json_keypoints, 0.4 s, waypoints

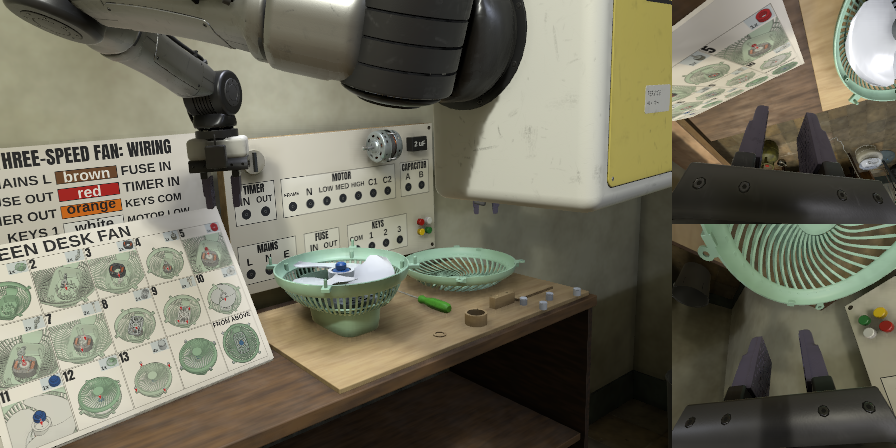R 495 -483 187, 31 -36 -88, 76 65 0, 32. L 541 163 293, 0 -1 -100, -56 -83 0, 32. Base. Camera -314 591 431, 77 -60 -20, -62 -78 -6
{"right": {"points": [457.9, -440.2, 292.9, 475.4, -500.2, 187.2, 514.4, -466.4, 187.1]}, "left": {"points": [540.4, 163.4, 412.7, 526.3, 141.0, 292.8, 555.5, 184.5, 292.7]}, "base": [0.0, 0.0, 0.000]}

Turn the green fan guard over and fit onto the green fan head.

{"right": {"points": [575.7, -471.9, 212.2, 592.9, -531.0, 106.0, 631.8, -497.2, 106.0]}, "left": {"points": [540.4, 163.8, 412.5, 526.2, 141.2, 292.6, 555.4, 184.8, 292.4]}}
